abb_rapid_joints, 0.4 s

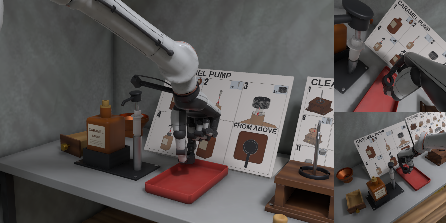R joints 31 11 110 25 35 -64, 605 -227 65, -1 0 -100, 100 -3 -1, 21, tips 22 38 176, 23 96 178, 9 64 89, -15 61 80, -31 59 72. Torso joints 395. Camera -331 -546 400, 90 37 -22, 38 -92 2
MoveAbsJ [30.6,11.0,109.9,25.5,35.4,-63.9], vmax, fine, tool0;
g_MoveTo 21.4;
Set_thumb [21.7,37.5,175.9];
Set_index [22.7,96.1,177.9];
Set_middle [9.4,64.4,89.3];
Set_ring [-14.7,61.0,79.7];
Set_little [-31.4,59.5,72.5];
Set_torso [394.5];

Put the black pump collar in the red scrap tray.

MoveAbsJ [30.4,13.8,112.5,33.0,29.9,-68.9], vmax, fine, tool0;
g_MoveTo 6.6;
Set_thumb [23.2,63.3,168.9];
Set_index [25.5,72.0,170.8];
Set_middle [9.4,64.5,89.3];
Set_ring [-14.8,60.7,79.4];
Set_little [-30.5,58.8,72.5];
